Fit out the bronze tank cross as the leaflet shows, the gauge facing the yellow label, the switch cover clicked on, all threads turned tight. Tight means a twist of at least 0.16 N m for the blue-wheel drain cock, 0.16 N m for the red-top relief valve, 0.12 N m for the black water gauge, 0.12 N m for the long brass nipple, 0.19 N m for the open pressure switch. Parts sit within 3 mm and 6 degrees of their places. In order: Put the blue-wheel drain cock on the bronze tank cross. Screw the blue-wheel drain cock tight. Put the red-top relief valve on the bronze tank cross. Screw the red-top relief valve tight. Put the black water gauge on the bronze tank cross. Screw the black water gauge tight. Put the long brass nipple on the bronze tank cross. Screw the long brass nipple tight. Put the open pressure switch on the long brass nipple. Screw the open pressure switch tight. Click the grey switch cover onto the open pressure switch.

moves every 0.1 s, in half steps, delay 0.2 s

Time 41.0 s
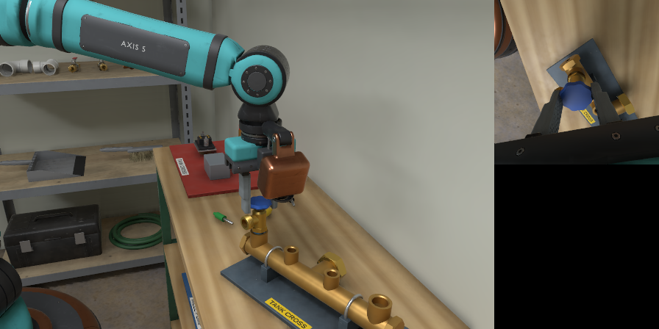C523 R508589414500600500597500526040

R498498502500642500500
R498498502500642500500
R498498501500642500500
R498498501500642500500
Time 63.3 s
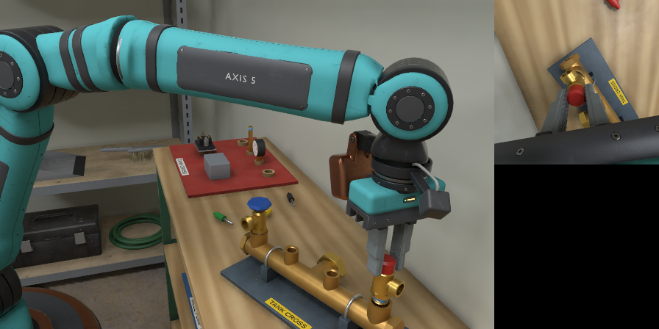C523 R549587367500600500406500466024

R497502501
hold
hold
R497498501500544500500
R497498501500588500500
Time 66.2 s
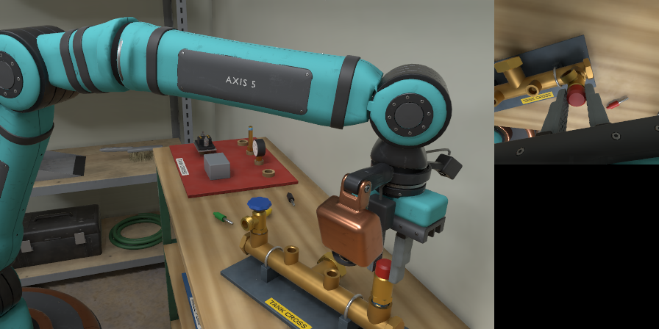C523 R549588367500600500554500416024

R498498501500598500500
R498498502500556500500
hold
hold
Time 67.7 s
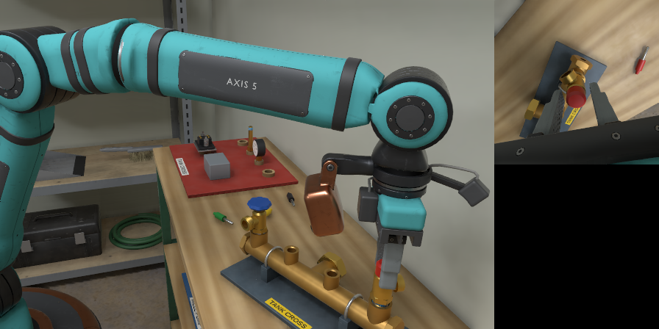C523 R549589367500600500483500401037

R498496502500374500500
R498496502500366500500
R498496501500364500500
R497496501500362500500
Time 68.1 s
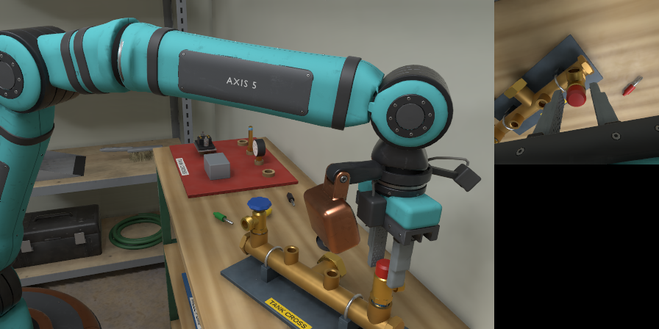C523 R549589367500600500545500411037

R499496502500362500500
R497496503499362498500
R498496504499364498500
R497496503499364498500
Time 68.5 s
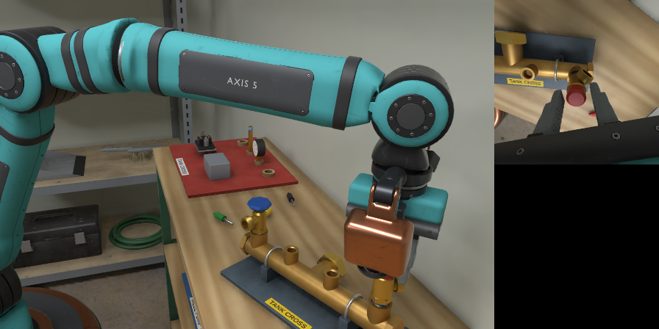C523 R549589367499600500591501458037

R498496502500364500500
R498496500500364500500
R498496501500362500500
R497496501500362500500
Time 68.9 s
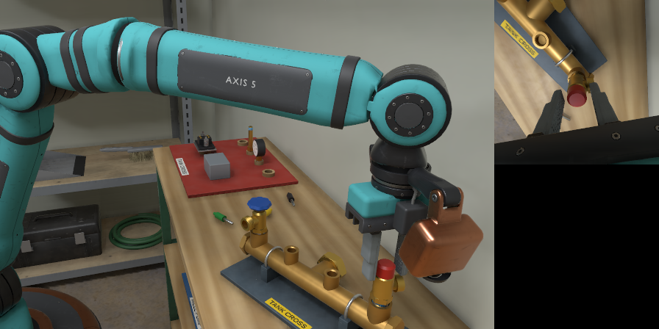C523 R549589367500600500594500533037

R497496500500362500500
R499498501500364500500
R498498501502364499500
R499498503502364499500
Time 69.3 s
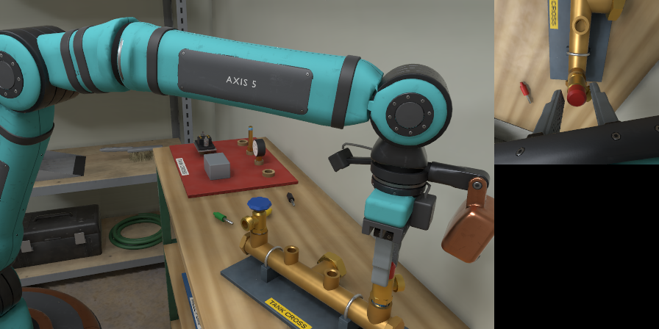C523 R549588367500600500545501589037

R498496502502364500500
R498496502500364500500
R498496502500362500500
R497496501500362500500
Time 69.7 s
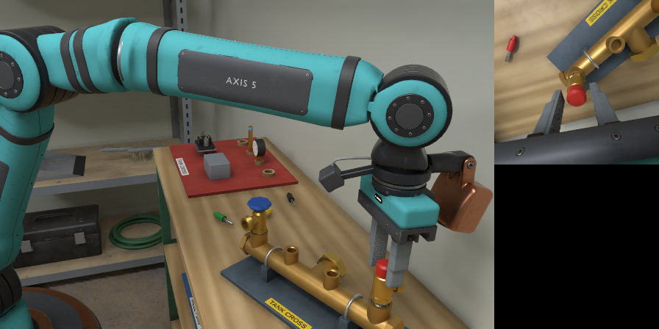C523 R549589367500600500471500596037

R497496501500362500500
R497496500500386500500
R498498501500428500500
R498498501500466500500
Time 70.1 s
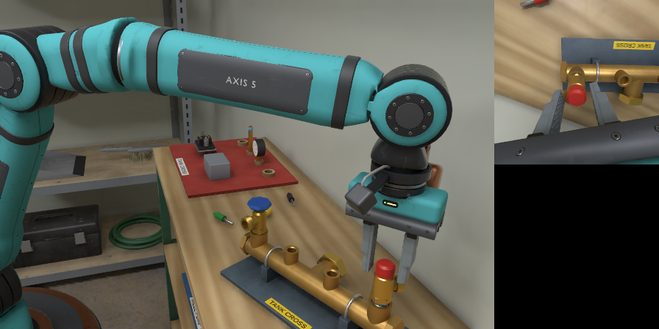C523 R549589367500600500412500548037

R499498503
hold
hold
R497496503500500500475
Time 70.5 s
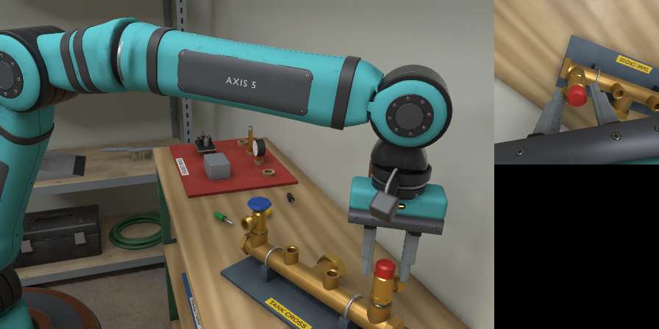C523 R549589367500600500404500527037

hold
hold
hold
R498496501500508500500
R498496501500544500500
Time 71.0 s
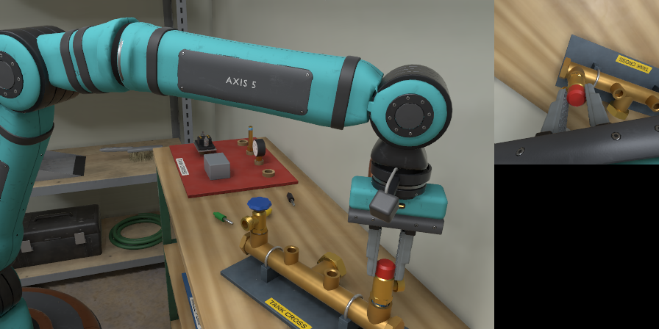C523 R549589367500600500404500527024

R498496501500584500500
R498496501500616500500
R496496502500630500500
R497496502500636500500
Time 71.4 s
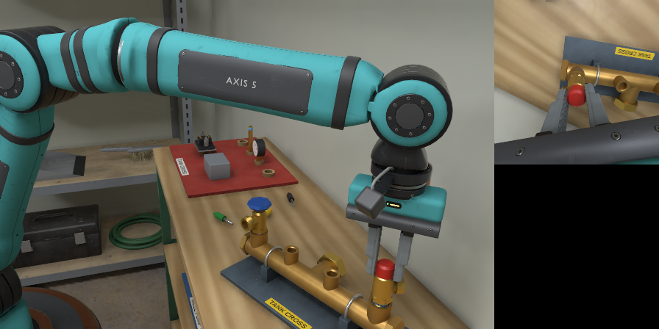C523 R549589367500600500414500552024

R497496503500638500500
R497496501500638500500
R497496501500636500500
R498496502500636500500
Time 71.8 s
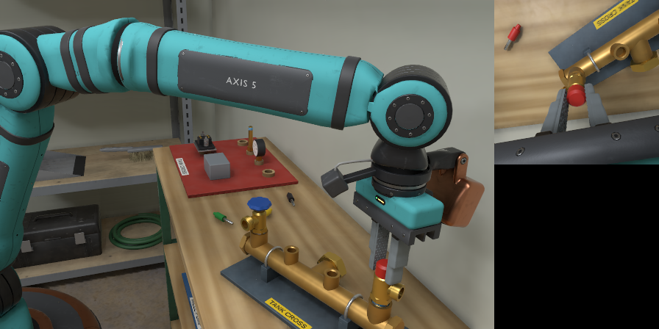C523 R549589367500600500473500596024

R498496502500636500500
R498496500500638500500
R496496502500638500500
R497496502500638500500
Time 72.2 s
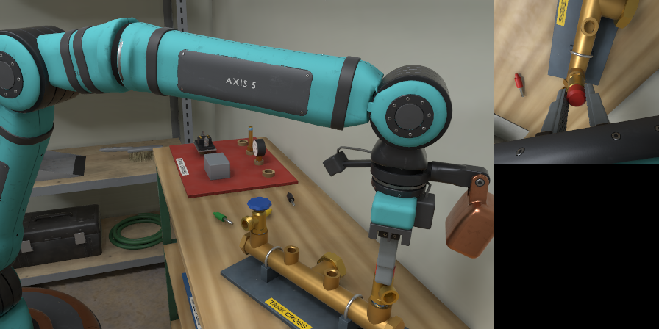C523 R549589367500600500555500583024

R499496501500636500500
R497496501500636500500
R497496501500636500500
R498496502500638500500
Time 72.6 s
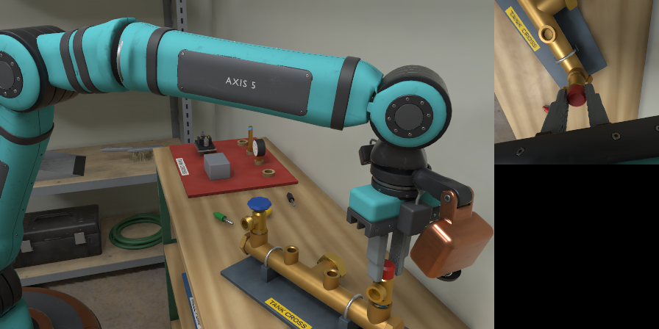C523 R549589367500600500598500521024

R498496502500638500500
R498496502500638500500
R498496501500636500500
R498496501500636500500
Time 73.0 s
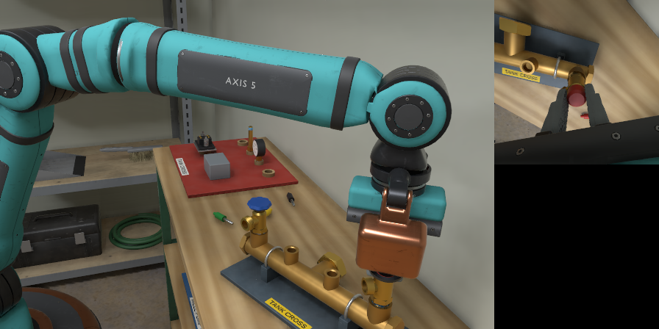C523 R549589367500600500590500456024

R499496501500636500500
R497496500500638500500
R497496501500630500500
R498496501500594500500
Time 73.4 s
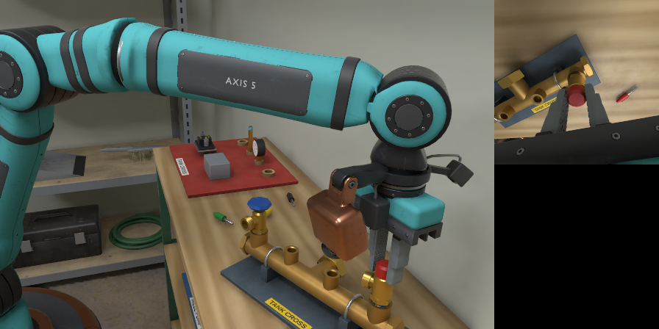C523 R549589367500600500534500406024

R498496502500554500500
hold
hold
hold
